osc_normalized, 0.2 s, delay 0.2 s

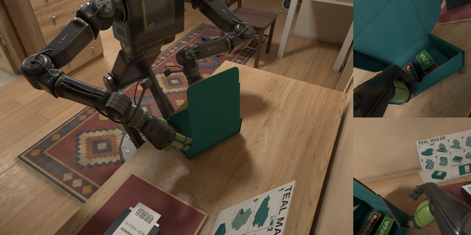R 540 -252 145, 5 71 -70, 100 -9 -3, 47, tips 13 18 124, 24 79 125, 6 80 125, -10 41 66, -22 39 59. L 405 -46 53, 1 -1 -100, -100 9 -1, 0, tips 13 -40 124, 24 -51 126, 2 -52 123, -10 -43 56, -22 -42 51. Base. Camera 997 -627 752, -59 46 -67, 64 77 -3

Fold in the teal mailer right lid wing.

[-0.003, 0.106, 0.064, 0.000, 0.000, 0.000, -0.10, 0.003, -0.011, 0.005, 0.000, 0.000, 0.000, 0.000, 0.000, 0.000, 0.000, 0.000, 0.000, 0.000, 0.000, 0.000, 0.000, 0.000, 0.000, 0.000, 0.000, 0.000, 1.00, 0.000, 0.000, 0.000, 0.000, 0.000, 0.000, 0.000, 0.000, 0.000, 0.000, 0.000, 0.000, 0.000, 0.000, 0.000, 0.000, 0.000, 0.000]
